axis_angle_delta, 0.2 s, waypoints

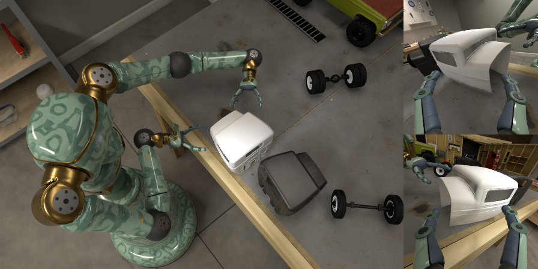R 327 111 94, 97 19 -14, 22 -94 25, 82, tips 0 -47 97, 0 46 97. L 454 237 92, -5 -99 -14, -96 9 -25, 82, tips 0 47 97, 0 -46 97. Camera 444 -297 963, -12 43 -89, 99 12 -8

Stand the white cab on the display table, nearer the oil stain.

right position: 2.6 1.1 -0.8; rotation: -0.98 -0.17 0.13 0.4; gripper: 7.5; thumb: 0.0 0.4 0.0; index: 0.0 -0.4 0.0
left position: -0.2 -2.8 -0.8; rotation: 0.14 -0.96 0.25 0.4; gripper: 7.4; thumb: 0.0 -0.5 0.0; index: 0.0 0.4 0.0
